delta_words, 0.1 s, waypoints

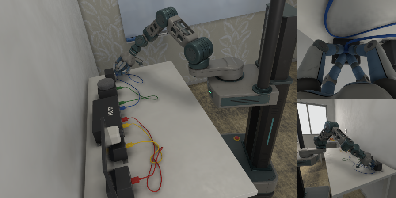R -306 721 1388, -72 68 -15, -32 -51 -80, 14, tips 0 -20 156, 18 0 155, 0 13 158, -12 0 158. Base. Camera 778, -8 57 82, 99 13 0

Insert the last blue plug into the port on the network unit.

R left 3 down 1 near 3 tipleft 5 close 14t500533479i453500455m500499500r500500500 B500500500
